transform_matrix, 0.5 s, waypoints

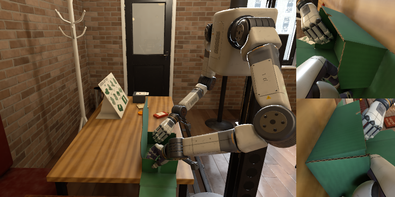R 386 -16 829, 67 9 -74, 11 97 22, 6, tips 11 32 124, 20 51 123, 4 55 124, -12 57 121, -27 60 110. L 408 214 842, 59 -8 -81, 15 99 0, 0, tips 15 -43 122, 20 -55 124, 4 -55 124, -13 -53 122, -28 -55 109. Base. Camera 416 941 1413, 2 -94 -33, -100 -2 0
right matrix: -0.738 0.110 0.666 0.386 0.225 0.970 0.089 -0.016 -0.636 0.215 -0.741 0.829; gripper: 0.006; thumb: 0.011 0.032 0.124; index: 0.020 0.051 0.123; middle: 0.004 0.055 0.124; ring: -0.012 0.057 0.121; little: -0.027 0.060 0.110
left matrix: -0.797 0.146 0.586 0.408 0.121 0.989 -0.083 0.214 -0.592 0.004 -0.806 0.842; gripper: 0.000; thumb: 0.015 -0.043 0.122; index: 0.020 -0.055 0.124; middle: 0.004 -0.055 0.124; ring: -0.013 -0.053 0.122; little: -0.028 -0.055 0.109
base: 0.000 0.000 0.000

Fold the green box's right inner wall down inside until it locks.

right matrix: -0.710 0.075 0.700 0.385 0.133 0.991 0.028 -0.019 -0.691 0.112 -0.714 0.801; gripper: 0.000; thumb: 0.016 0.053 0.117; index: 0.021 0.049 0.122; middle: 0.004 0.054 0.123; ring: -0.012 0.055 0.121; little: -0.028 0.055 0.109
left matrix: -0.804 0.148 0.576 0.409 0.122 0.989 -0.084 0.214 -0.582 0.002 -0.813 0.837; thumb: 0.021 -0.065 0.112; index: 0.020 -0.037 0.116; middle: 0.004 -0.051 0.122; ring: -0.013 -0.049 0.120; little: -0.027 -0.055 0.109
